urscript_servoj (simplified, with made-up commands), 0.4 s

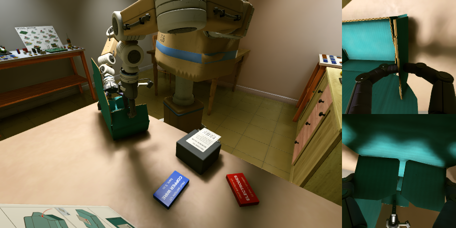R joints 64 44 -107 92 -13 18 -50, 366 -99 34, 6 83 -55, -99 -1 -12, 126, tips 0 -82 139, 0 84 138. L joints 100 27 -106 115 -66 -3 86, 365 144 127, 10 -16 -98, 1 99 -16, 1, tips 0 15 130, 0 -3 130. Torso joints 549. Base. Camera 485 678 465, -43 -72 -54, -87 50 2
right: servoj([1.1189, 0.7622, -1.8606, 1.6135, -0.2354, 0.3219, -0.8740])
right: rq_move(0)
right: set_thumb([0.000, -0.082, 0.139])
right: set_index([0.000, 0.084, 0.138])
left: servoj([1.7373, 0.4709, -1.8526, 2.0003, -1.1486, -0.0567, 1.5076])
left: rq_move(253)
left: set_thumb([0.000, 0.015, 0.130])
left: set_index([0.000, -0.003, 0.130])
set_torso([0.549])
set_base([0.000, 0.000, 0.0000])

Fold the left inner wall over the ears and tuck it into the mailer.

right: servoj([1.1146, 0.7671, -1.8579, 1.6206, -0.2288, 0.3124, -0.8723])
right: set_thumb([0.000, -0.054, 0.148])
right: set_index([0.000, 0.033, 0.148])
left: servoj([1.6068, 0.9615, -1.8635, 2.0159, -0.8504, 0.0650, 1.0069])
left: rq_move(177)
left: set_thumb([0.000, 0.031, 0.130])
left: set_index([0.000, -0.026, 0.130])
set_torso([0.547])
set_base([0.000, 0.000, -0.0003])
